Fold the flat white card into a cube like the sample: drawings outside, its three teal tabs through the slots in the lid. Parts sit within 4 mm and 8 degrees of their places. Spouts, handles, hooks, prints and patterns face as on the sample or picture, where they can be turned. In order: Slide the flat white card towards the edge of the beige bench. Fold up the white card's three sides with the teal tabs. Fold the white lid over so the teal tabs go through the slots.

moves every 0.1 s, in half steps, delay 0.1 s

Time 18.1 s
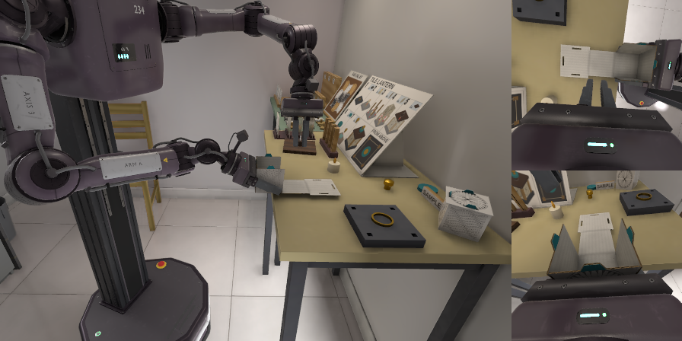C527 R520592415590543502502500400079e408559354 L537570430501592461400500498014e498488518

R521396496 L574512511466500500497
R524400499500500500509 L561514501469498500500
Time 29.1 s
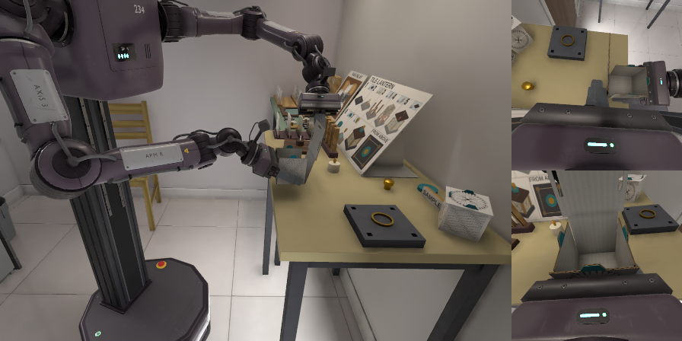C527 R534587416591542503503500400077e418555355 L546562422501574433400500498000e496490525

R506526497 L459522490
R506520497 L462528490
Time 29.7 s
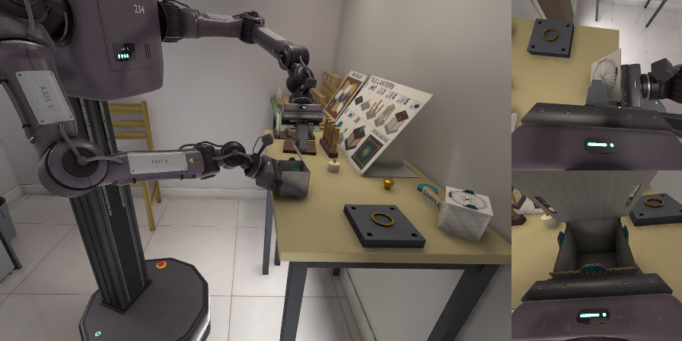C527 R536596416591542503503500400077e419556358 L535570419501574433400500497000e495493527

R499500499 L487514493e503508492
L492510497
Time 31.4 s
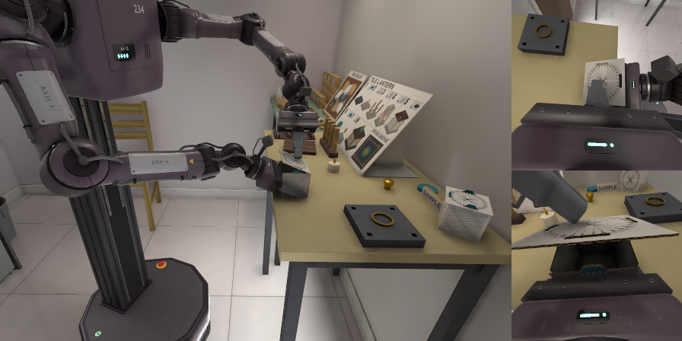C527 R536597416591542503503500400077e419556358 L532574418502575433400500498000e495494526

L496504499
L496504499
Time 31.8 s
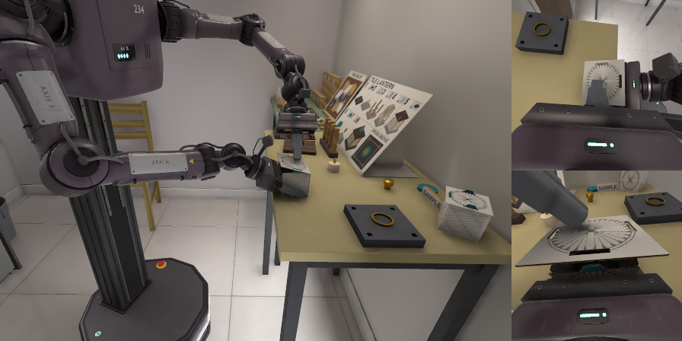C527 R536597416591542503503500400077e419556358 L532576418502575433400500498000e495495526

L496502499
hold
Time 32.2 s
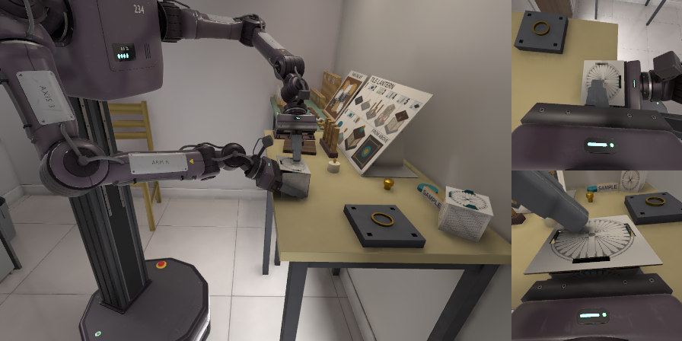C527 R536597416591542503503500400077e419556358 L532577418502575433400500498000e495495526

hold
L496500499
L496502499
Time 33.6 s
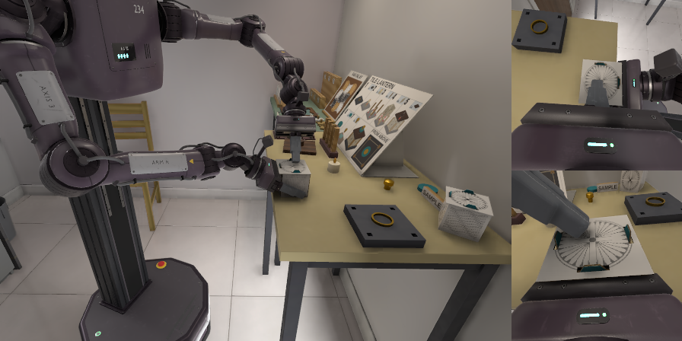C527 R536597416591542503503500400077e419556359 L531577418502575433400500498000e495496526

hold
hold
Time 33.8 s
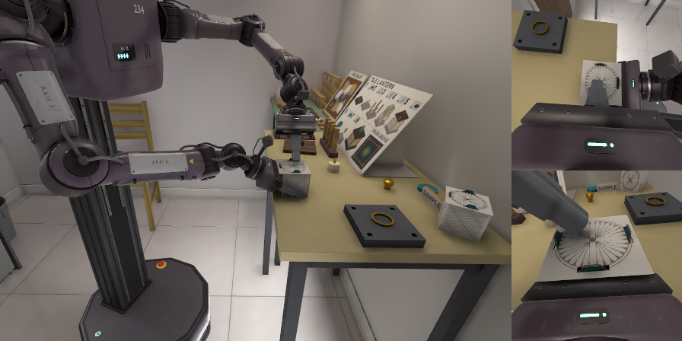C527 R536597416591542503503500400077e419556358 L531577418502575433400500498000e495496526

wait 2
R499500499500500500527 L496490507500500500540
R499498499500502500500 L493482516500500500540
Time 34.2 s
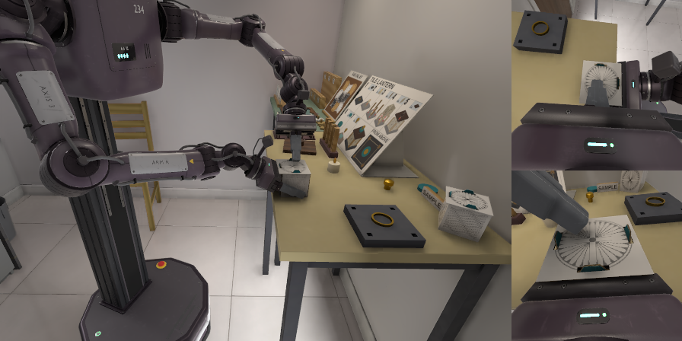C527 R536597416591542503503500400077e419556359 L531576418502575433400500498000e495495526

R496498499 L493476521500500500540
L492474525500500500540
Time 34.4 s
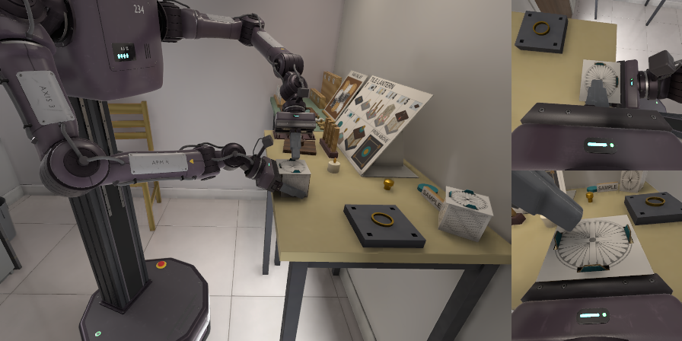C527 R536597416591542502502500400077e420556359 L531575420502575433400500498000e494495528

R484492499 L492470528500500500540
R473488499 L490468530500500500540
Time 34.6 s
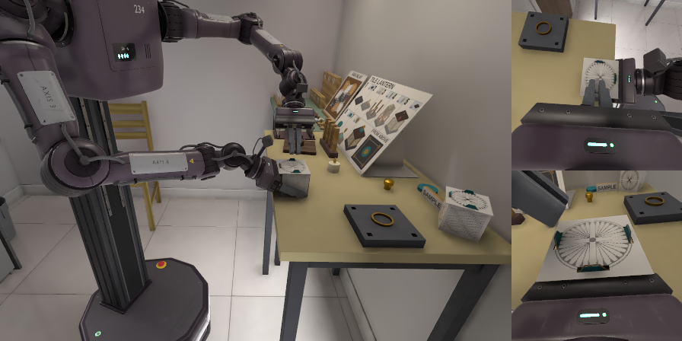C527 R536597416591542502502500400077e419556359 L530572423502575433400500497014e492494531

R460482497e477504486 L489466531500500500532
R450478499 L489468531
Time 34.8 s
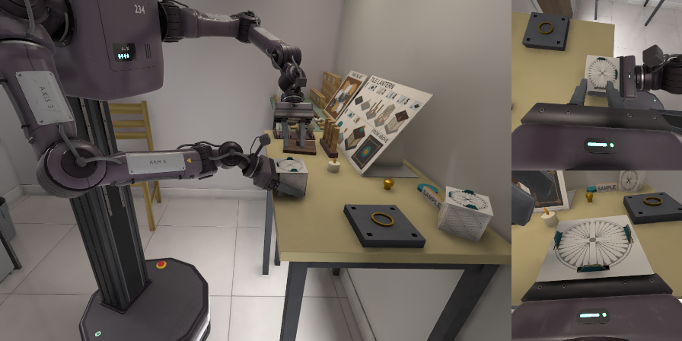C527 R534596416591542502502500400077e418556357 L530569426502574433400500497042e490492534

R439474496 L490468533
R432470497 L490470533
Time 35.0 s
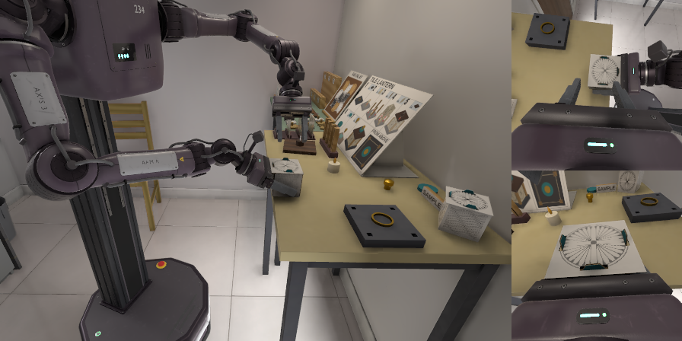C527 R529593416591542502502500400099e415557355 L529565430502574433400500497060e488491537

R432472497 L492470528
R438474497 L492474525
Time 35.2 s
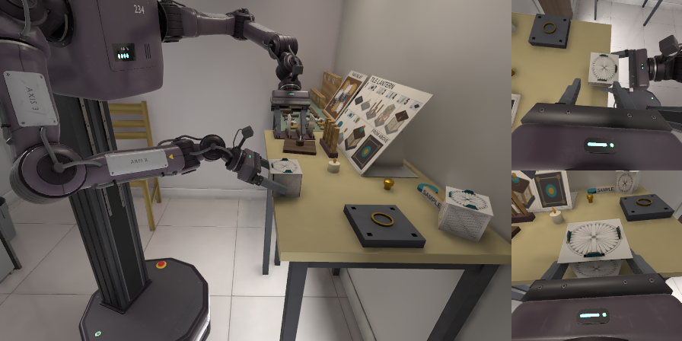C527 R521590415591542502502500400104e411556352 L528562434502574433400500497060e485491541

R452480497 L493476521
R467486499 L493482518
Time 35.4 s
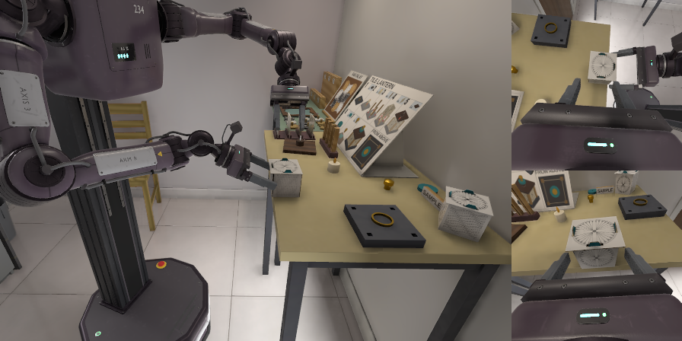C527 R514587415591542502502500400104e408556349 L527559436502574433400500497060e483490543

R483492500 L496488510
hold
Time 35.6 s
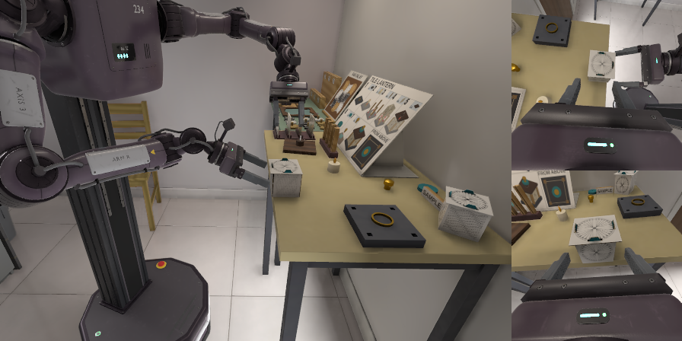C527 R511586415591542502502500400104e406556348 L527557439502574433400500497060e481490545

hold
hold
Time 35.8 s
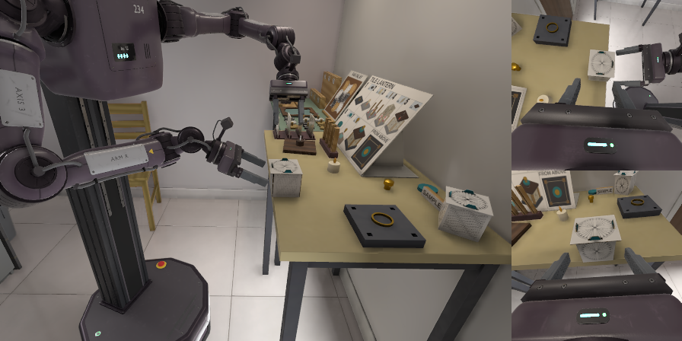C527 R510586415591542502502500400104e406556348 L527557439502574433400500497060e480490545

hold
hold
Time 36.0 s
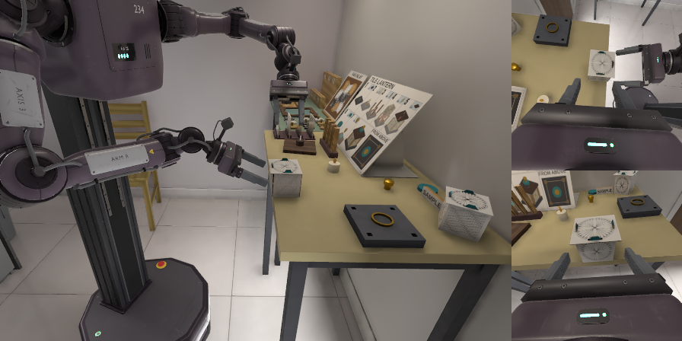C527 R510586415591542502502500400104e406556348 L527557439501574433400500497060e481490545

hold
hold
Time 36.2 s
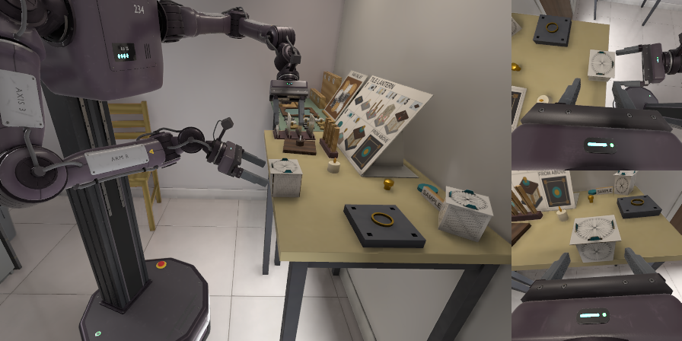C527 R510586415591542502502500400104e406556348 L527557439501574433400500497060e481490545

hold
hold
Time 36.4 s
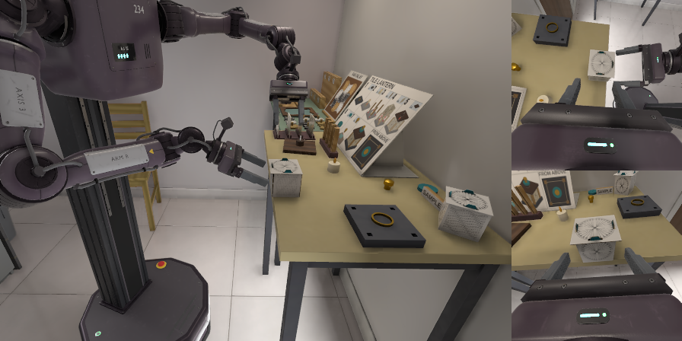C527 R510586415591542502502500400104e406556348 L527557439501574433400500497060e481490545

hold
hold
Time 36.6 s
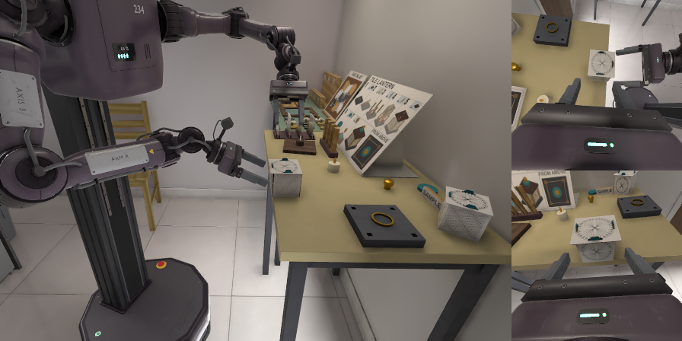C527 R510586415591542502502500400104e406556348 L527557439501574433400500497060e481490545

done
